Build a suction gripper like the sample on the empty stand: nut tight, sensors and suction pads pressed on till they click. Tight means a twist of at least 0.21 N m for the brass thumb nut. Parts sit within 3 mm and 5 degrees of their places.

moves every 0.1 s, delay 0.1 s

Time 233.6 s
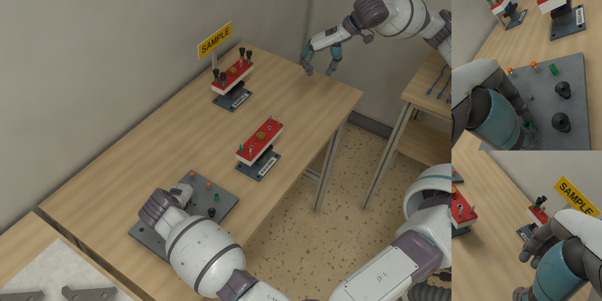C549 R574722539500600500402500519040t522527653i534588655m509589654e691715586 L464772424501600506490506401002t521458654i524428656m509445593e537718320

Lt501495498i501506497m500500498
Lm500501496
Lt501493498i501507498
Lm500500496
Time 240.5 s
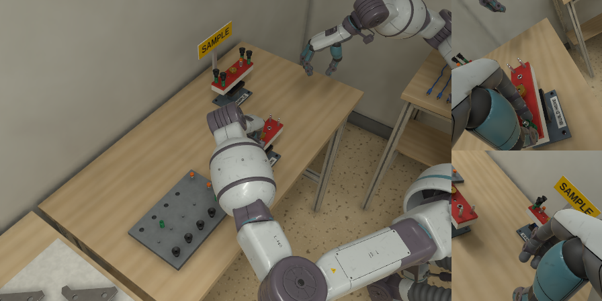C549 R574722539500600500402500519040t522527653i534588655m509589654e691715586 L513745467501600504456504410004t522460653i524426656m509445582e527705338

Lt500507499i499492499m500500503
Lt500507500m500502505
Lt500504500m500500504
Lt499500500m500500503
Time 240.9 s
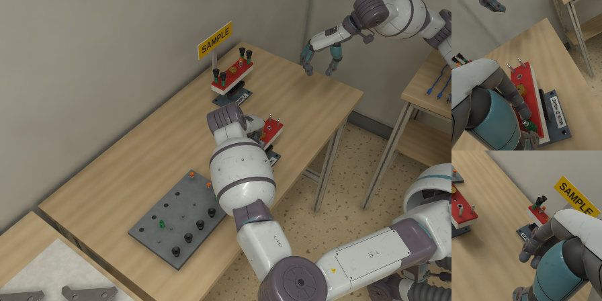C549 R574722539500600500402500519040t522527653i534588655m509589654e691715586 L513745467501600504456504410013t522466653i523419655m509446586e527705338

Lt500499500m500500503
Lm500500503
Li500501500m500500503
Lm500500503
hold
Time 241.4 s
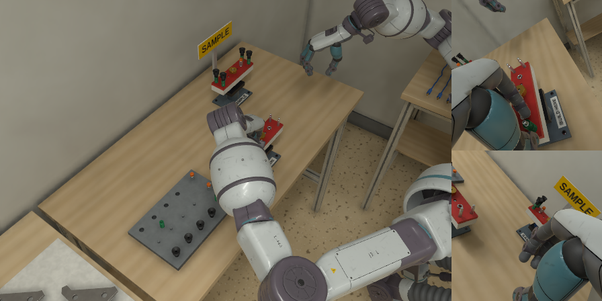C549 R574722539500600500402500519040t522527653i534588655m509589654e691715586 L513745467501600504456504410013t522465653i523419655m509446591e527705338

Lm500500502
hold
L500498500
L500490500
L499481499500499500500
L493476493500495500500
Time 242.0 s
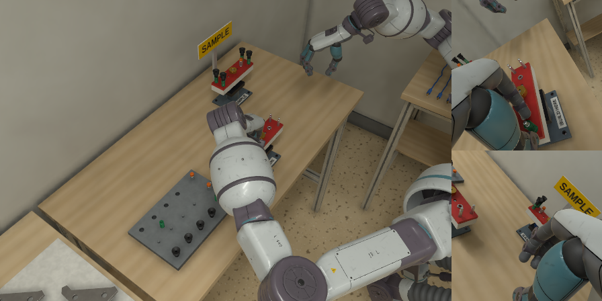C549 R573722539500600500402500519040t522527653i534588655m509589654e691715586 L513742467501600504456504410013t522465653i523419655m509446593e528704338

L486478486500490500500
L478491480500486499500
L474505477501483499500
L473512476501482500500
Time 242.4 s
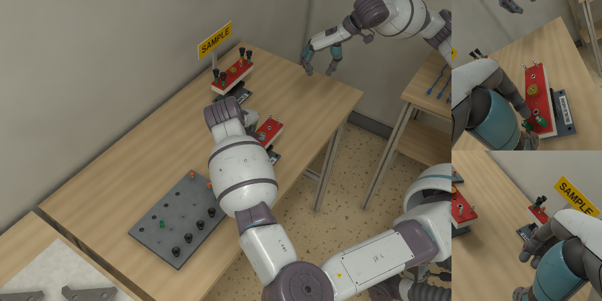C549 R574722539500600500402500519040t522527653i534588655m509589654e691715586 L506736460501600504471505404012t522465653i523419655m509446593e531706331

L473513476500482500500
L473513476500482500500
L474514477501482500500
L476524479501484500500
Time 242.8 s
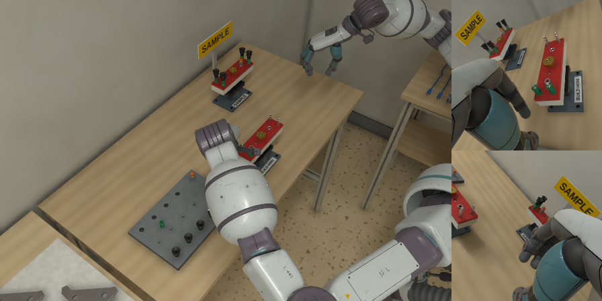C549 R574722539500600500402500519040t522527653i534588655m509589654e691715586 L494741450501600506498506400012t522465653i523419655m509446593e536713322

L479534481500486500500
L486543488500491501500
L494545495
L499538499500499501500
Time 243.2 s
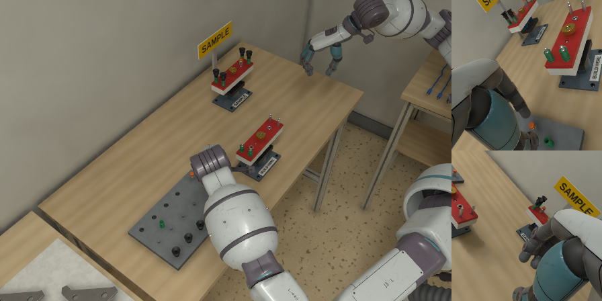C549 R574722539500600500402500519040t522527653i534588655m509589654e691715586 L487757443500600506515506401012t522465653i523419655m509446593e540719316

L501527500
L501514500
L500504500
hold
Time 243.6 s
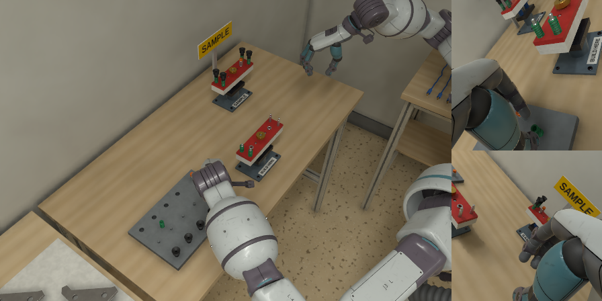C549 R574722539500600500402500519040t522527653i534588655m509589654e691715586 L487766443500600506515506401012t522465653i523419655m509446593e540720316

hold
L501507501
L501513501
L501515501
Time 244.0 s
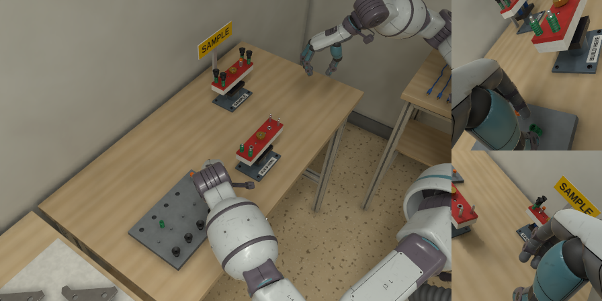C549 R574722539500600500402500519040t522527653i534588655m509589654e691715586 L487769443500600506515506401012t522465653i523419655m509446593e540720316

L500512500
L500507500
hold
hold
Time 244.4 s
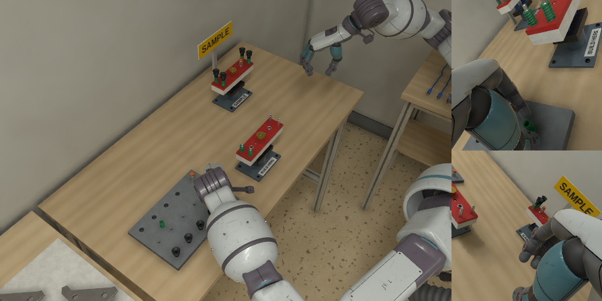C549 R574722539500600500402500519040t522527653i534588655m509589654e691715586 L487772443500600506515506401012t522465653i523419655m509446593e540721316

Lt500499500i500502500
Lt500495500i500505500
hold
Lt500496500i501505500
Lt500496500i501505500
Lt500496500i501505500
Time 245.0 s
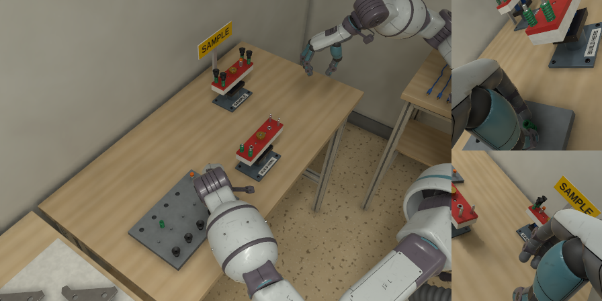C549 R574722539500600500402500519040t522527653i534588655m509589654e691715586 L487772443500600506515506401005t522460653i524425655m509446593e540721316

Lt499496500i500505500
Lt500499499i500502499
Lt500496498i500505498m500500498
Lt501495498i501505498m500501496
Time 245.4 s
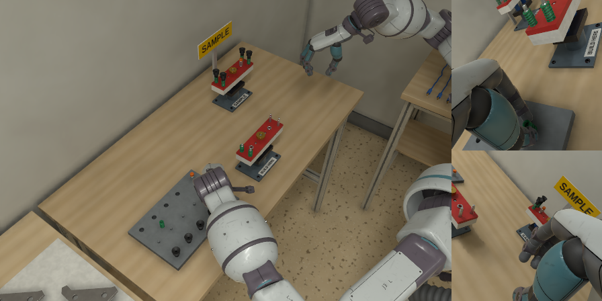C549 R574722539500600500402500519040t522527653i534588655m509589654e691715586 L487772443500600506515506401002t521459653i524428655m509446592e540721316

hold
Li501505499m500500496
Lm500500496
Lm500500496
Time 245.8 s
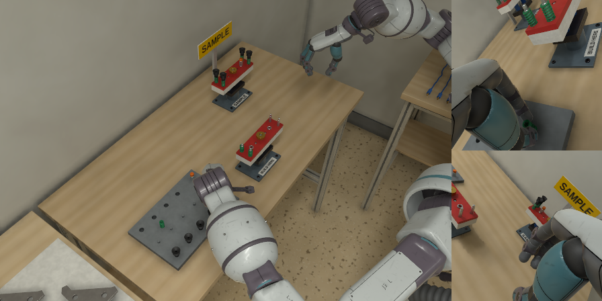C549 R574722539500600500402500519040t522527653i534588655m509589654e691715586 L487772443500600506515506401001t522458653i524428655m509446587e540721316

hold
L500499500m500499497
L500493500
L500485500
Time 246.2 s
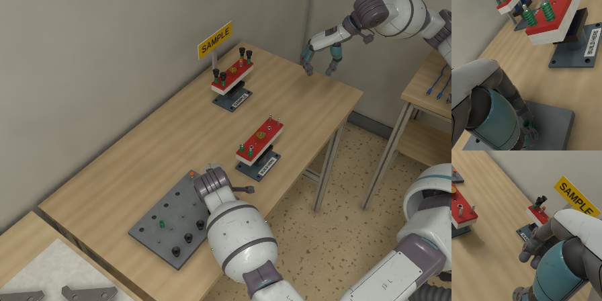C549 R574722539500600500402500519040t522527653i534588655m509589654e691715586 L487772443500600506515506401001t522458653i524428655m509446583e541720316

L500473500
L500463500
L500453500
L501447500
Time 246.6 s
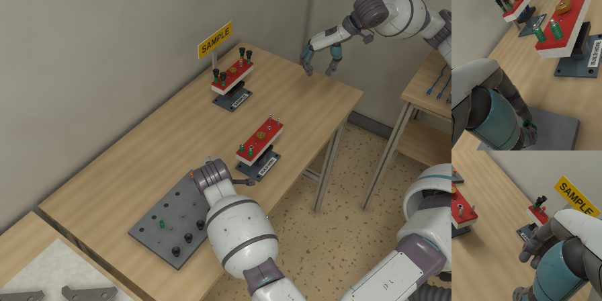C549 R574722539500600500402500519040t522527653i534588655m509589654e691715586 L487759443499600506515506401001t522458653i524428655m509445583e540718316

L503445502e494490507
L507448506e492488510
L517461518499501500500e490486514
L527474531500502500500
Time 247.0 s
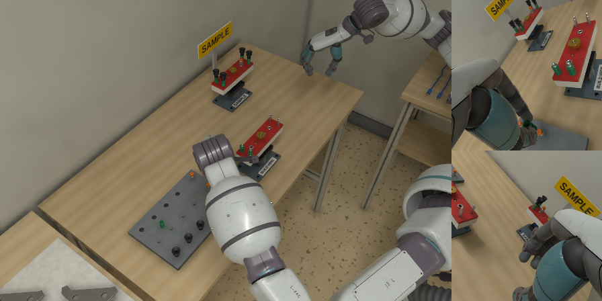C549 R574722539500600500402500519040t522527653i534588655m509589654e691715586 L489736445499600507515507401001t522458653i524429655m509445583e537713321

L534488539500502500500
L537496541500502500500
L537500541500502500500
L537499541500502499500
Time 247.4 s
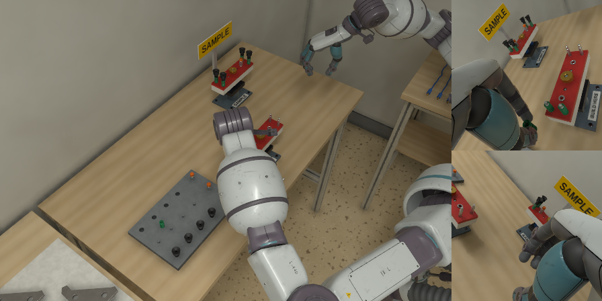C549 R574722539500600500402500519040t522527653i534588655m509589654e691715586 L504731462499600506512506401001t522458653i524428655m509445583e532705329

L537499541500502499500e487484527
L537499541501502500500
L537500541501502500500
L537499541501502500500
